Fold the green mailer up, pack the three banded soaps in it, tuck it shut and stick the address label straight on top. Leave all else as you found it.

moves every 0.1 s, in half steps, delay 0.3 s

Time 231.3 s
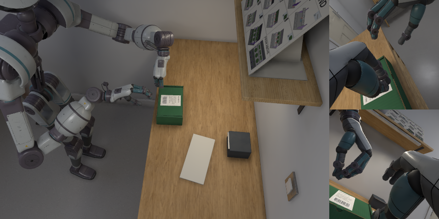C554 R473795482581558494557418494079t521508653i530608654m506608654e330826418 L492798515501600500506500600000t520447653i530436655m506437654e434795615

R498496492e497498495 L486486536
Re499500498 Lt501498499i500501499
L499502503i500502500m500501500
Lt501497500
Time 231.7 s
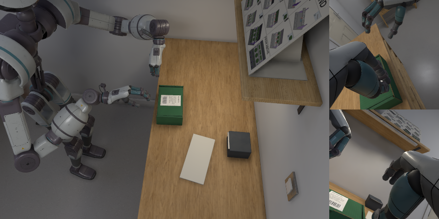C554 R472791477582558494557418494079t521508653i530608654m506608654e328823412 L487792529501600500506500600000t520449653i530435655m506436654e428791628

hold
Li500502499
Lt501498499
L500502500i500501499
R498502501
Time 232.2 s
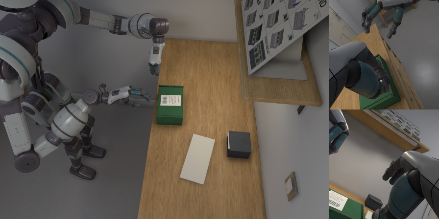C554 R472791476581558494557418494079t521508653i530608654m506608654e328823411 L487792530500600500506500600000t520449653i530435655m506436654e427790629

hold
Li500502500
hold
L499500503
L499492519t501506501i500494501m500493501
